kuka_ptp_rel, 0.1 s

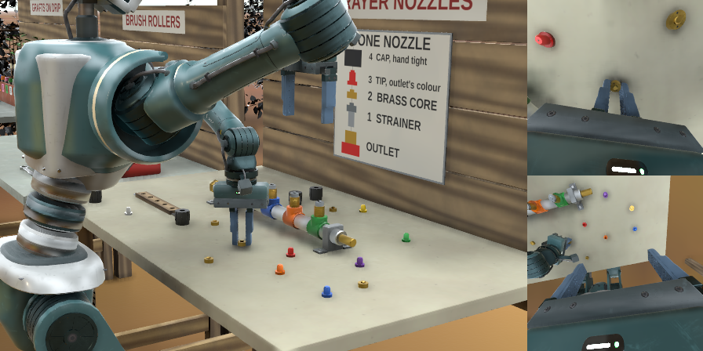R joints 134 55 -106 117 -59 97 -119, 353 -220 315, 0 0 -100, 0 -100 0, 110. L joints 89 16 -111 109 -99 70 -34, 354 13 18, 0 -1 -100, -78 62 -1, 18. Torso joints 388. Base. Camera -441 -1351 499, 52 83 -21, 85 -53 0

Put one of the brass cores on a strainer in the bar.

L: PTP_REL {A1 1.52, A2 0.98, A3 1.21, A4 0.56, A5 1.88, A6 1.11, A7 -1.01}
L: GRIP(0.2)
